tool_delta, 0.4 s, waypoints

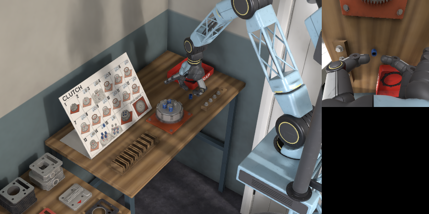R 155 1442 1822, -4 100 3, -80 -5 60, 27, tips 0 -26 158, 30 125 157, 0 24 160, -30 123 159. Base. Camera 1486, 1 65 76, 100 -1 0

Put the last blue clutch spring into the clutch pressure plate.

R499498531500500500501t500500500i500500501m500500500r500502498 B500500500
